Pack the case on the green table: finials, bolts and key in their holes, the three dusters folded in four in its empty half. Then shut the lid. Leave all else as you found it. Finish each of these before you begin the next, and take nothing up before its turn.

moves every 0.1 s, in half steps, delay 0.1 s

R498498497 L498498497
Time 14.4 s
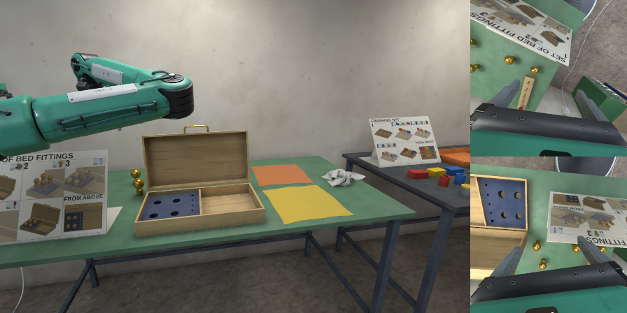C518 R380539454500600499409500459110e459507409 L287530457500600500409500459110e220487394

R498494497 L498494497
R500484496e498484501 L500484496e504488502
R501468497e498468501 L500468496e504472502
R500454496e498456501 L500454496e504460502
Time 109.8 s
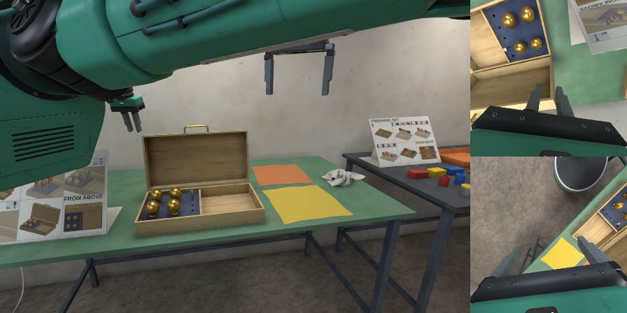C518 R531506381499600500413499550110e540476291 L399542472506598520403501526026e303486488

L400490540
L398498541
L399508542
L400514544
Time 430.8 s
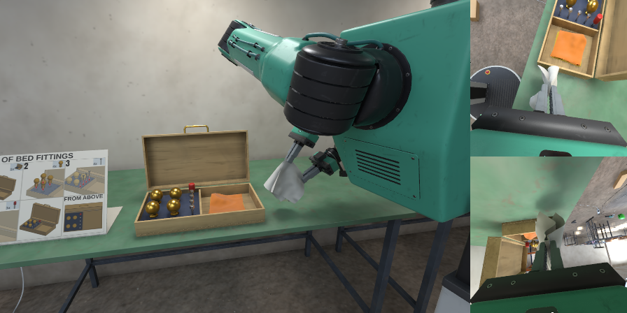C518 R563590458419555479525500403008e698534470 L548572454450585487474500597005e504474432

R547482515503504479500 L537498514503504486500e510506505
R556480517506504475500 L545496519504504483500
R562478520506504472500 L551496520504504483500
R565476520505504471500 L552496519504504483500
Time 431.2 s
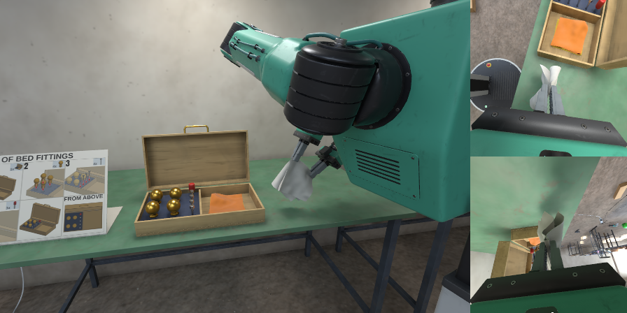C518 R573586462428567483523500403008e705526468 L557571458458590490477500597005e506475433

R565476520505504471500 L552496522505504482500
R565476520505504471500e523458492 L552496522504504481500
R566476522507504470500e521458492 L553498521504504481500e511514507
R566476522507504470500e521462492 L553496521504504481500e514512508
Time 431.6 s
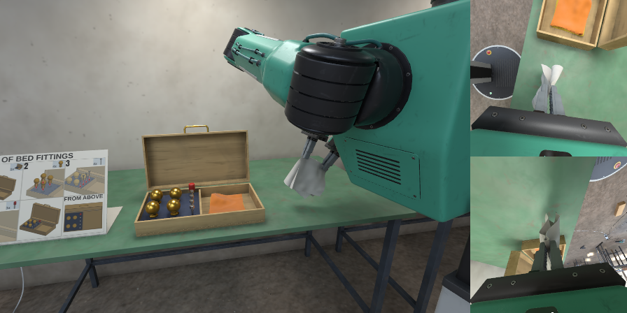C518 R587582467443581488520499402008e711518466 L568571463470595493480501598005e508478434

R568476521505504471500 L553496521506504480500
R568476521505502471500 L556498521505502478500
R566476522506502468500 L559500522506502475500
R567476524506502468500 L560502524506502475500
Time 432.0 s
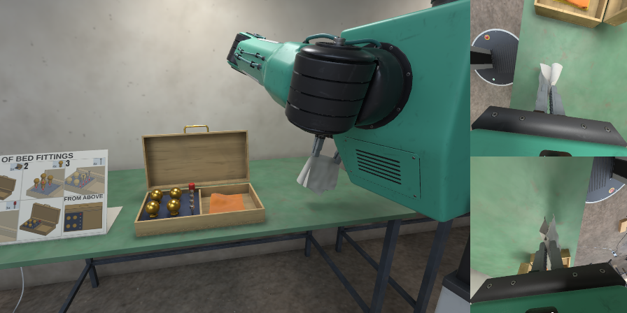C518 R602577472461592493518500402008e715511463 L580571468484599496482501598005e509482436

R567476524505502466500 L561502525506502472500e507528507
R568476526506500465500 L564502526507500470500
R568476526506500465500 L565502525507500467500
R565476525505500466500 L565504525507500467500
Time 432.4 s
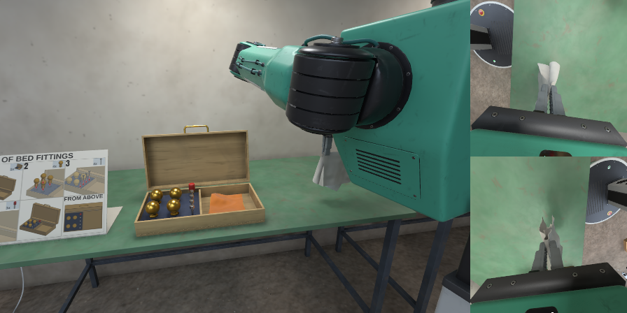C518 R616573478483599497517500401008e717507462 L593572474504600501482500598005e510489437

R565476525505500466500e499478503 L564504526507500467500
R562476523506500468500 L560504524506500468500e506542506
R555478520505500471500 L553502521506502472500
R543482515502500477500 L542500514505500478500
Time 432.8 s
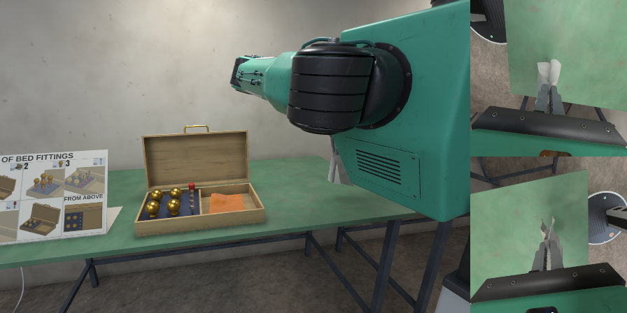C518 R629568483506600501517500401008e717504462 L606573480526596504483500598005e511497438

R529486512502500485500 L530498510502500485500
R515492505502500492500 L515498505502500492500
hold
hold
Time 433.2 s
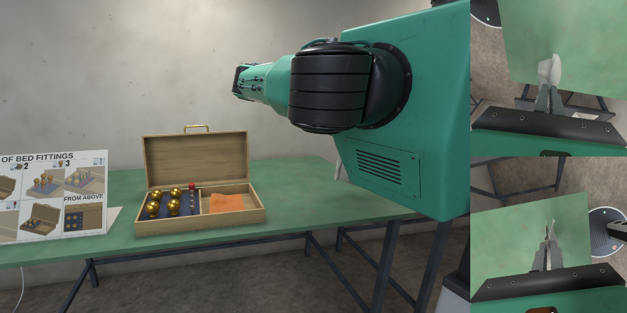C518 R635566486515599502517500401008e717503462 L612573482535593506483500599005e511500438

hold
hold
hold
hold
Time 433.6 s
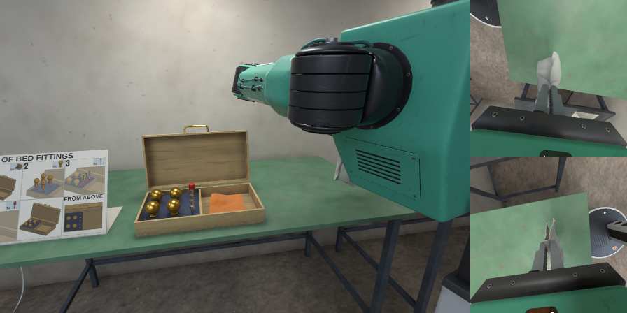C518 R635566485515599502517500401008e717503462 L612573482535593506483500599005e511500438

hold
R499498498
hold
hold
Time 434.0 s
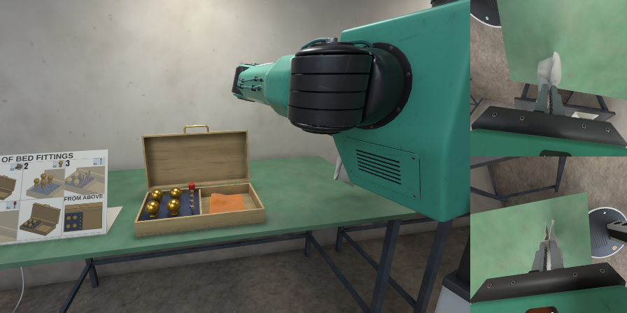C518 R635566486515599502517500401008e717503462 L612573482535593506483500599005e511500438

R498498497
hold
hold
hold
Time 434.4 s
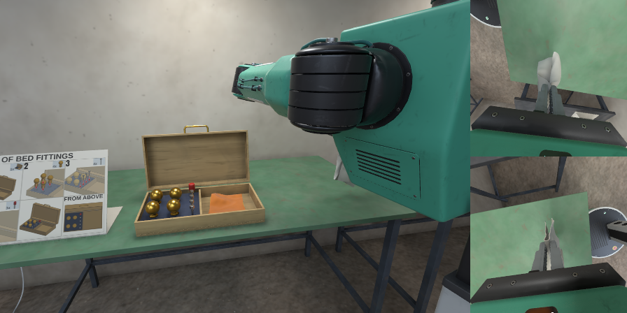C518 R635566486515599502517500401008e717503462 L612573482535593506483500599005e511500438

hold
R498504497 L498504497
R496512498 L498512497
R494520499 L495520496
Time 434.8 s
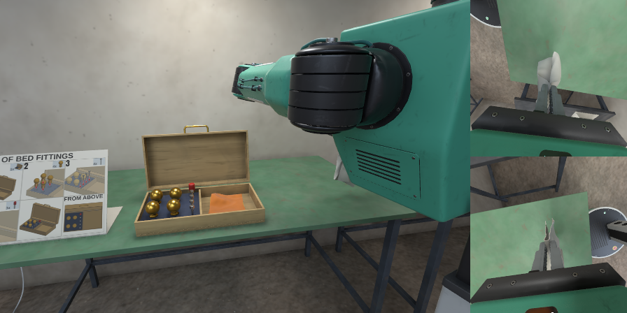C518 R635567485515599502517500401008e717503462 L612574482535593506483500599005e511501438

R493526497 L493526497
R490530495502500499500 L488530496
R485534495 L485532495
R481532496 L481532493e488518496
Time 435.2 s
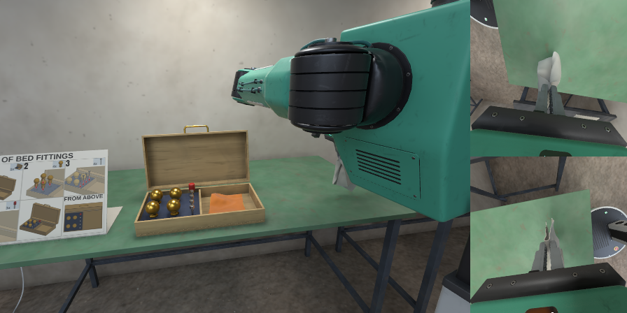C518 R633573485516599503517500401008e714506464 L610580481535593506483500599005e510505438

R477532493 L478532495e488516496
R476530492 L475532494e485516495
R476530492 L474532493e485518495
R475528494 L474528493
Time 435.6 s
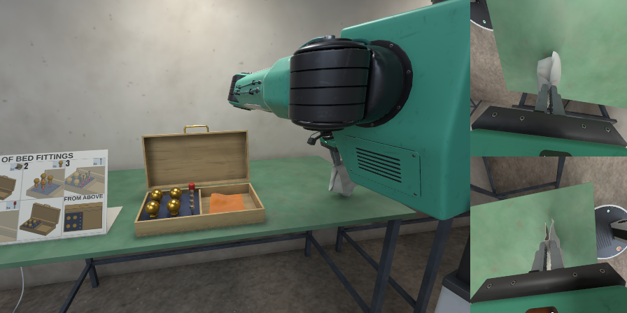C518 R628580485516599503517500401008e710508468 L606587481535593506483500599005e507508437

R473526495 L472526494
R472526494 L472528494
R471526492 L471526492
R471526492 L471526492
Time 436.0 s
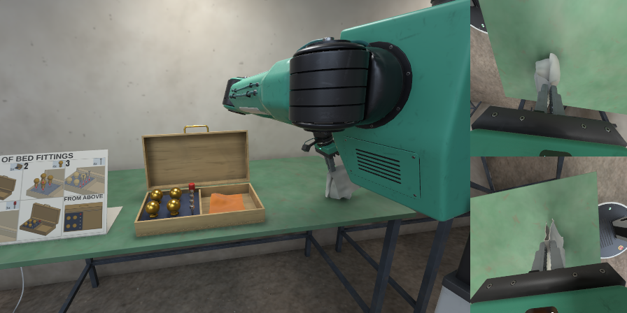C518 R623586484516599503517500401008e704511471 L600593480535593506483500599005e503511436

R470524493 L470524493
R471522492 L472522494
R474518493 L474520493
R481514496 L481516493
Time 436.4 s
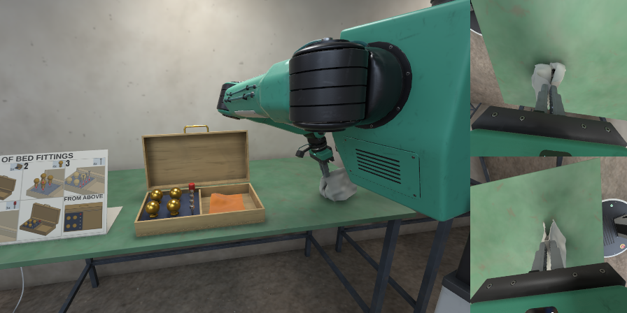C518 R617592483516599503517500401008e699515475 L595598479535593506483500599005e498514434

R487510494 L485510495
R492504495 L491504496
hold
R499498498
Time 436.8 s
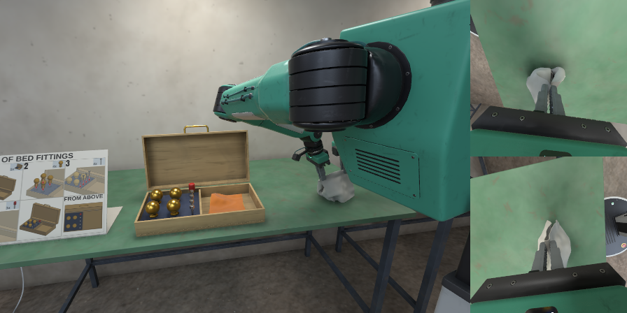C518 R615594482516599503517500401008e697516475 L592601478535593506483500599005e497515433

hold
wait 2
L499498498500500500533
hold
hold
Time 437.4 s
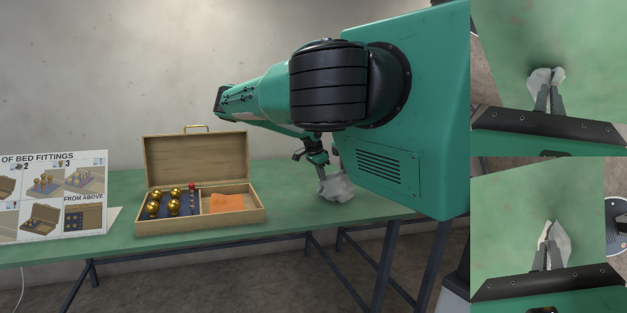C518 R615594482516599503517500401008e697516475 L592601478535593506483500599029e497515433

hold
hold
hold
hold
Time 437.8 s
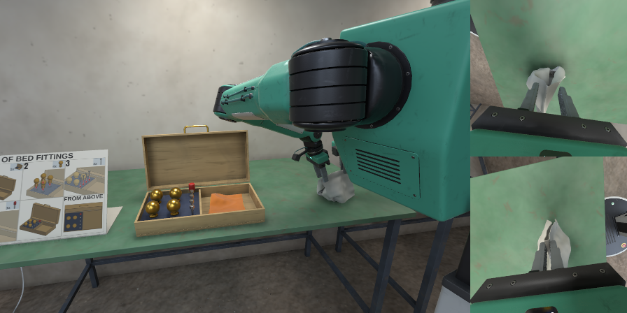C518 R615594482516599503517500401008e697516475 L592601478535593506483500599038e497515433

hold
R501492497 L492488495e494492499
R501486497499498503500 L487478494e485486495
R500480496499498506500 L477464493501500497500e477480493
R500474496499500506500e511484495 L473456491e468476490
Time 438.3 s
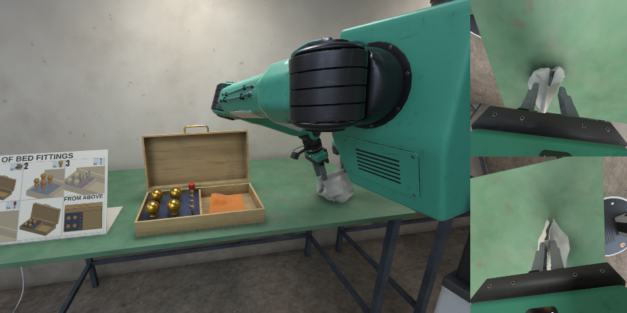C518 R615592482514599502518500402008e698515475 L590597478536593506483500599038e494512432

R499468498500504507500 L464448492501500497500e459472483
R497460499500510507500 L460446490501500497500e457474480
R497456499500518507500 L456450487501500494500e452478476
R496450500502526506500 L456456487501500494500
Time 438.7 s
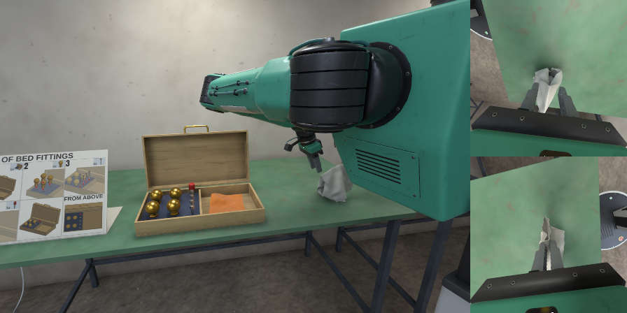C518 R615584483509600501511500401008e701511473 L582586476538592507483500598038e485505428

R494454499500530504500 L459468488501500494500
R493454500500532504500 L465472489501502494500
R493460500500532504500 L466480488500502493500
R493458500500532504500 L468482487
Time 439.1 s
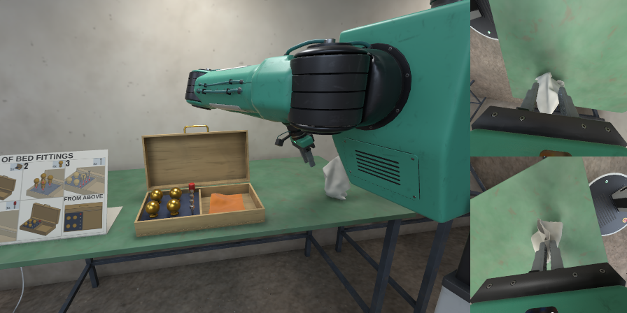C518 R614575483506600500488501401008e703509472 L574581474542590507483500599038e476504423

R493460500500532504500 L468482487501500494500
R493458500502532503500 L469480489501500494500
R494460499501532502500 L468480490500500493500
R493458500502532503500e498482501 L468482490501500494500e472498478
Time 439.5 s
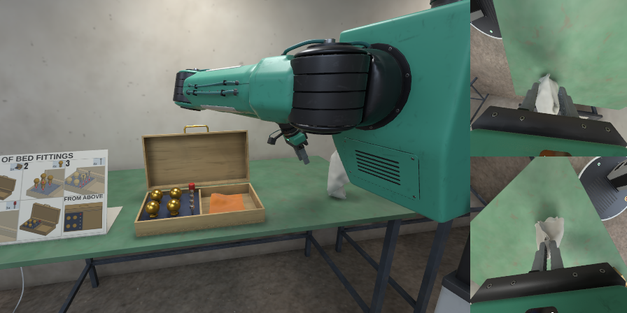C518 R613567483503600500466501406008e704506472 L568577473546589508483500599038e469504417

R493462500500532504500e498484501 L471484488501500494500
R493462500500532504500e497484502 L474482488501500494500
R493464500499532503500 L476484489500500493500
R489464502501532502500 L480486491502500492500
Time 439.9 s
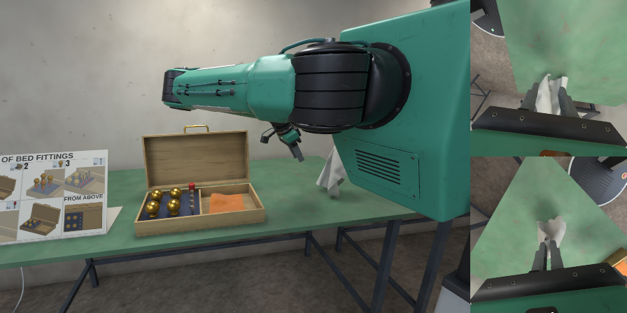C518 R611560484501600500445500417008e704503472 L562574471549587508483500599038e463504412

R488466500501532502500 L485488491501500490500
R487470499500532500500 L490488492501500490500
R490472499500532500500 L493490493502500489500
R488472500500532500500 L496490493502500489500
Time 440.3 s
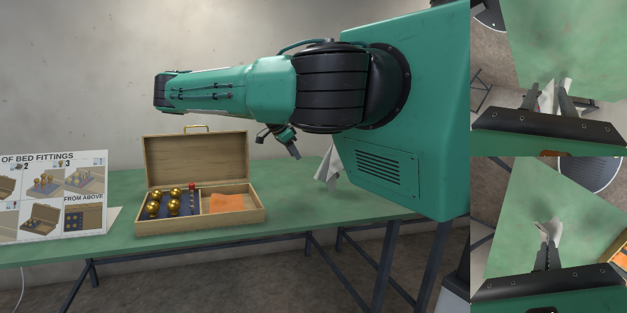C518 R609553485500600500427500432003e702501473 L560572470555583509483500599038e459506408

R487472499501532502500 L496492493502500489500
R487474499500532500500 L496490493502500489500
R489474498502532499500 L496492493501500490500
R487472499500532500500 L496492493501500490500
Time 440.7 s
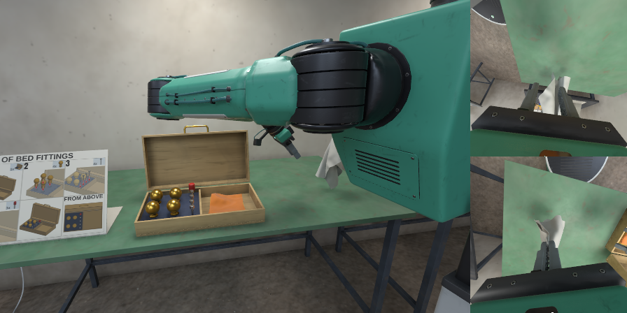C518 R607548485501600500413500451003e700499475 L559570469561578510483500599038e456510404

R487472499501532502500 L497492492502500489500
R488474500501532502500e485486507 L497490492502500489500
R490476499500530500500e485484507 L496492493504500491500
R490478499500526500500e485488507 L497492495502500492500
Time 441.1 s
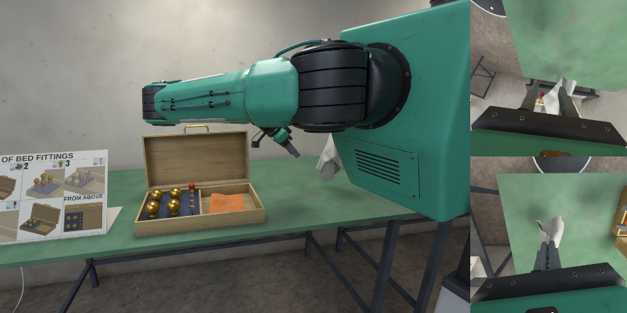C518 R604543485500600500404500471003e697496476 L559569468567573512483500599038e454513400

R492482498500520500500e487490506 L498494494500500493500
R494486499501516502500 L500496496501500494500
hold
R501496497 L501498497
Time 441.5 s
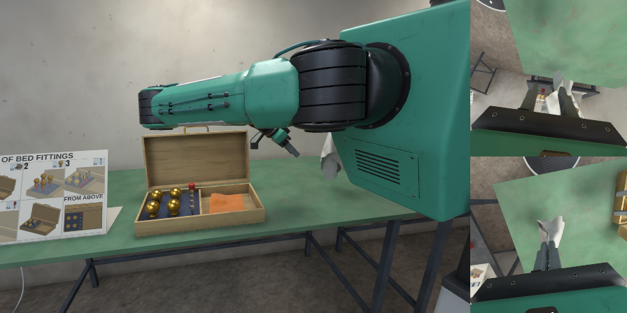C518 R603541485500600500401500483003e696495476 L558568467570571512483500599038e452515399

hold
hold
hold
hold
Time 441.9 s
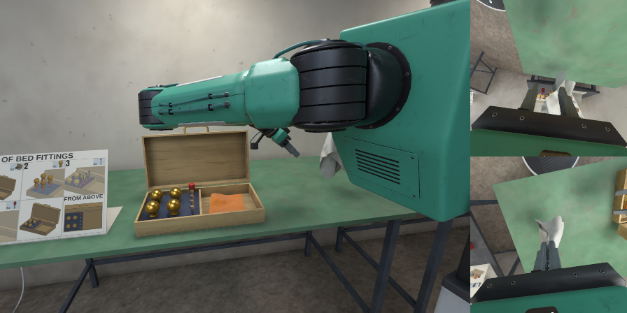C518 R603540486500600500402500483003e697495476 L558568468570571512483500599038e453515399

hold
hold
hold
hold
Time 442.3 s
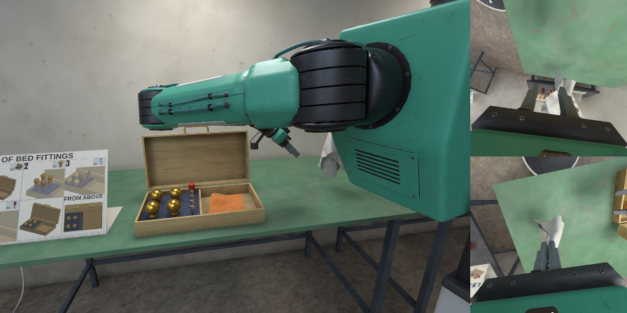C518 R603540485500600500402500483003e697495476 L558568468570571512483500599038e453515399

hold
hold
hold
hold
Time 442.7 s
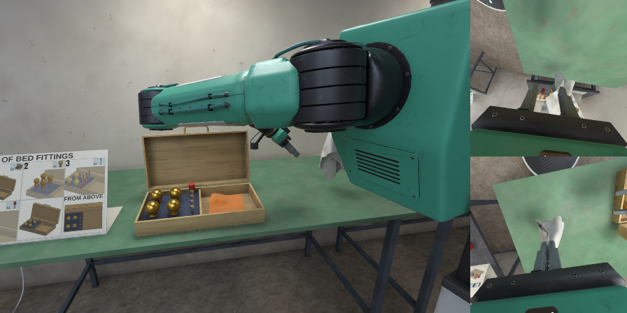C518 R603540485500600500402500483003e697495476 L558568468570571512483500599038e453515399

hold
hold
hold
hold
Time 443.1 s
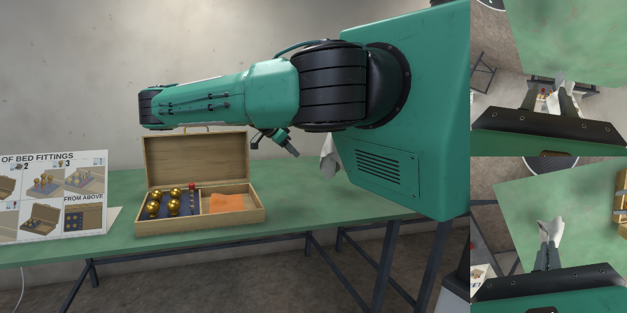C518 R603540485500600500402500483003e697495476 L558568468570571512483500599038e453515399

hold
hold
hold
hold
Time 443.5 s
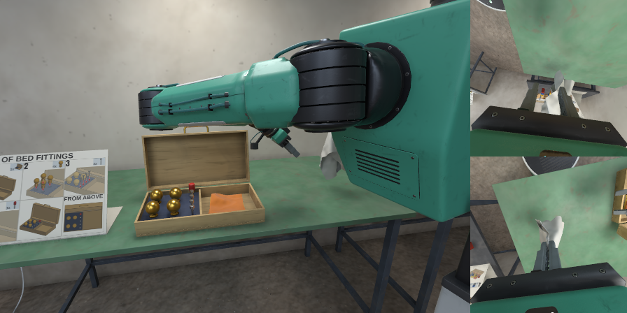C518 R603540485500600500402500483003e697495476 L558568468570571512483500599038e453515399

hold
hold
hold
hold
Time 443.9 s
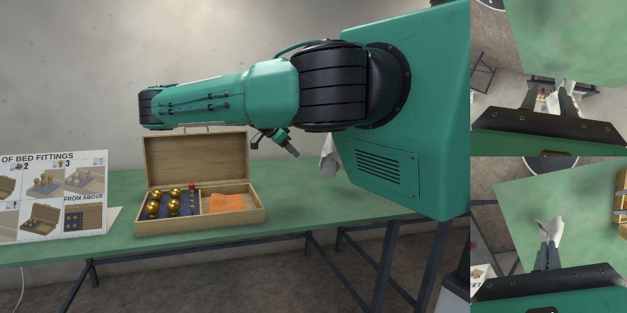C518 R603540485500600500402500483003e697495476 L558568468570571512483500599038e453515399

hold
hold
hold
hold
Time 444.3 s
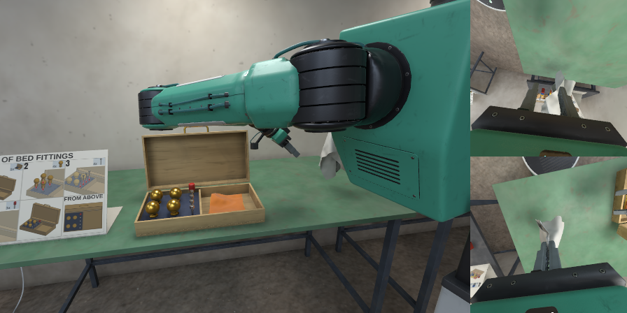C518 R603540485500600500402500483003e697495476 L558568468570571512483500599038e453515399

hold
hold
hold
hold
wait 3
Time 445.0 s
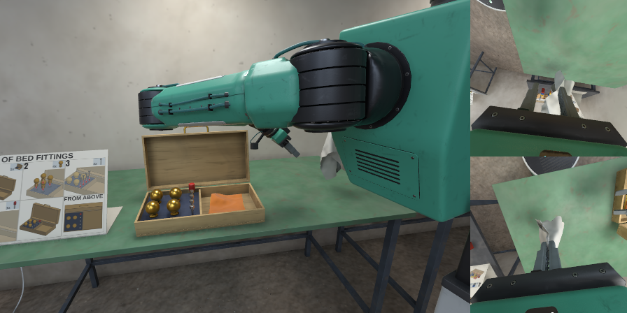C518 R603540485500600500402500483003e697495476 L558568468570571512483500599038e453515399

hold
hold
hold
hold
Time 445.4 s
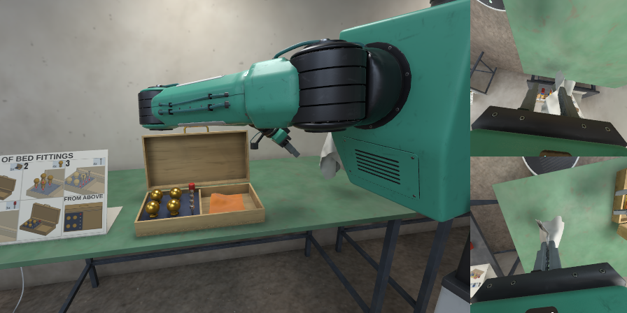C518 R603540485500600500402500483003e697495476 L558568468570571512483500599038e453515399

hold
hold
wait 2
R498498497500506500500 L503504498500498500500
R498498497500512500500 L509510499501494497500
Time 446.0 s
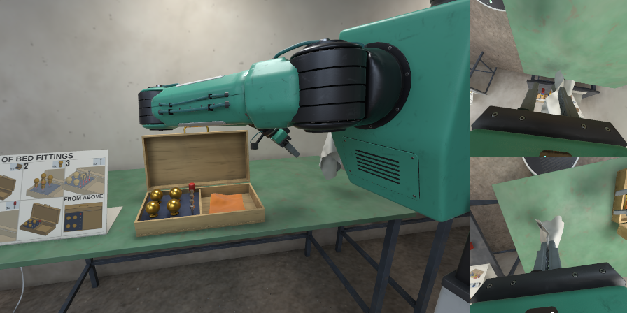C518 R603540485500600500401500484003e696495476 L559568468570571512482500598038e453515399

R501496497500518500500 L514518500501492497500
R501496497500522500500 L517524501502490496500e507510507
R501496497500526500500 L522530501502486496500e508508509
R501496497502530499500 L524534501501484494500e508512509
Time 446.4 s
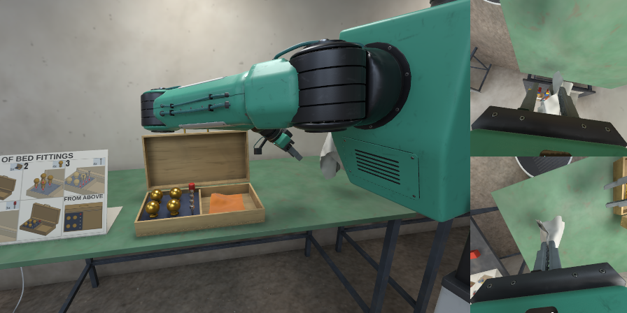C518 R603540485500600500400500499003e696494476 L562573468570569518475500597038e454516400

R499494498502532499500 L524534501501484494500
R498496497500530500500 L524534501502484496500
R499496498500530500500 L525534503502484496500
R501496497500530500500 L525532506502484496500
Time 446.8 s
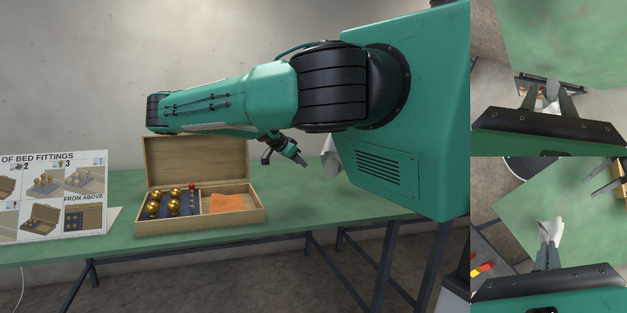C518 R603540485501600500402500521003e696494476 L568581469570566527464500593038e456518403

R501494497501532502500 L525530506502484496500
R501494497501532502500 L525528506502484496500
R501496497500530500500 L527526505502484496500
R498496497500530500500e498492501 L526524507502486499500
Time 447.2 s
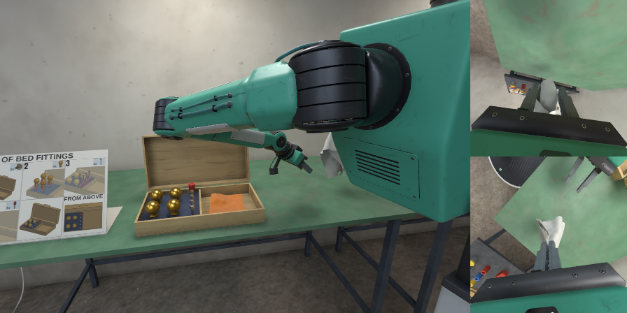C518 R604539485500600500409500542003e696494476 L573587471568564535454500589038e460524405

R498496497500530500500 L524522508502486499500
R499494498500530500500 L524522508502484499500
R501496497500530500500 L525522510501482497500
R499494498501530502500 L525522510501484497500
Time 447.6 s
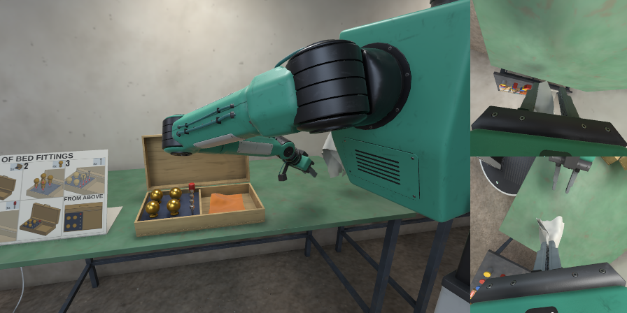C518 R603538486500600500421500561003e696493476 L578592473565563543445500583038e464537405

R498496497501530502500 L523520509502486499500
R500496496500526500500 L521516508502486499500
R500496496502520499500 L517512504502488499500
R499496498502514499500 L511508502502492499500
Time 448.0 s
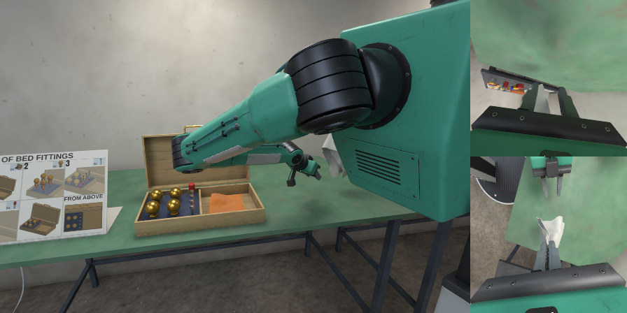C518 R604538485500600500433500575003e696492476 L583596475561562549437500578038e469548404

R498498497500508500500 L506504501
hold
hold
hold
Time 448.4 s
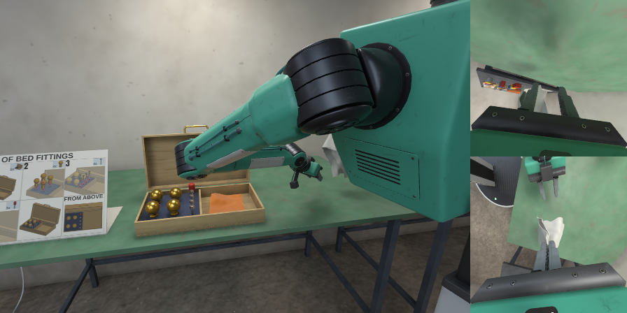C518 R603538485500600500436500577003e696492476 L584597476560562550436500577038e471550403

hold
hold
hold
hold
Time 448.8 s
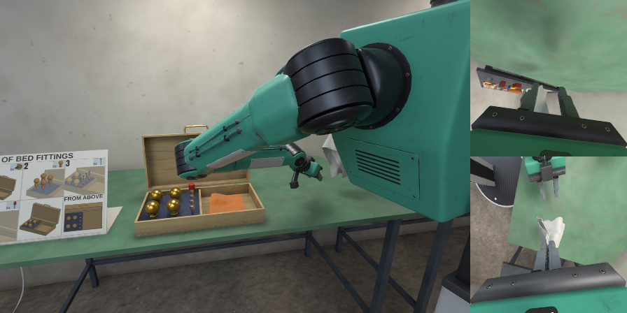C518 R603538485500600500436500577003e696492476 L584597476560562550436500577038e471550403

hold
hold
hold
hold
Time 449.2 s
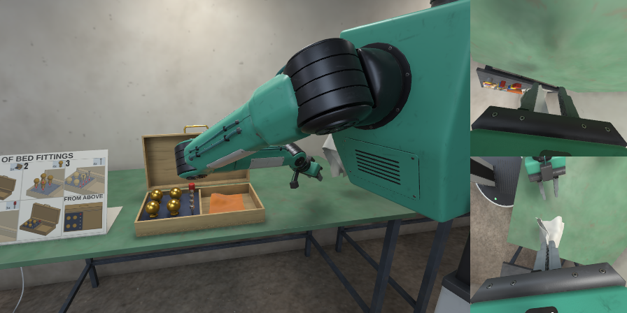C518 R603538485500600500436500577003e696492476 L584597476560562550436500577038e471550403

hold
hold
hold
hold
hold
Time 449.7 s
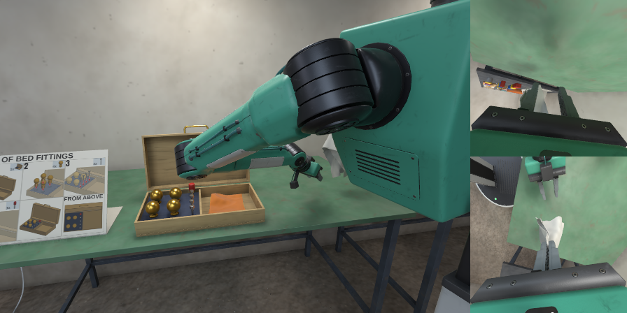C518 R603538485500600500436500577003e696492476 L584597476560562550436500577038e471550403

hold
hold
hold
hold
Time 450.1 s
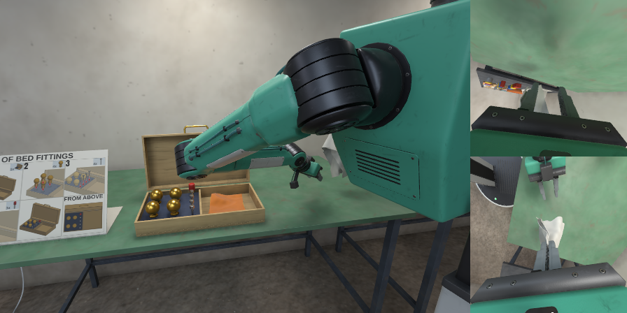C518 R603538485500600500436500577003e696492476 L584597476560562550436500577038e471550403

hold
hold
hold
hold
L501498497502500499508
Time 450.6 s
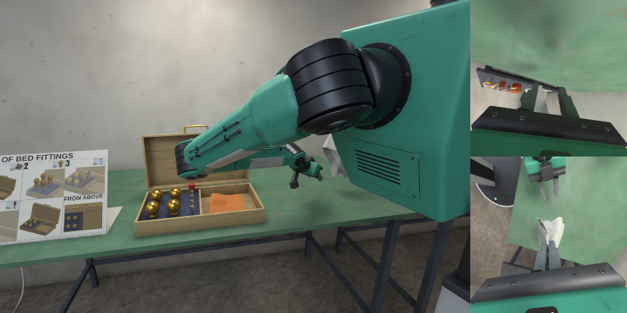C518 R603538485500600500436500577003e696492476 L584597476560562550436500577038e471550403

R499494498 L506498498503496498500
R499490498 L514496500506492494500
R500484496 L527496505509488492500
R500482496 L533496507512486490500
